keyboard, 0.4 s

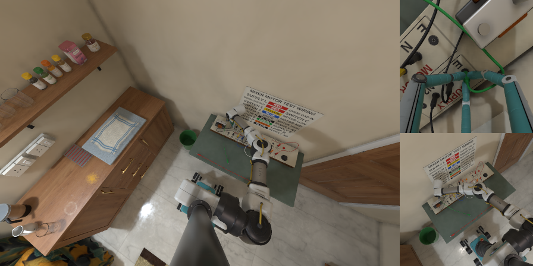R 311 1129 609, 6 99 12, 14 -13 98, 5, tips 0 -8 198, 7 4 199, -10 5 199. Base. Camera 1958, 0 91 42, 100 0 0

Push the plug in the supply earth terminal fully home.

> r1 s1 z18
